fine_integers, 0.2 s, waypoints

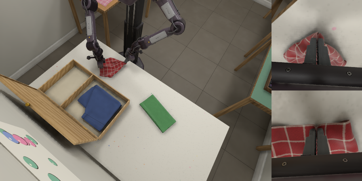R 435 45 13, 0 0 -100, -68 -73 0, 2. L 264 198 56, 29 -25 -93, 67 75 0, 2. Base. Camera 937 681 1208, -39 -19 -90, -59 80 9
43467,4509,1349,-29225,11445,14,219,26402,19768,5606,9871,25891,-1888,178,0,0,0

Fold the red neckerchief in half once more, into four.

43506,4345,1271,-29216,11468,-7,531,26483,19743,5672,9877,25939,-1892,27,-5,-5,0
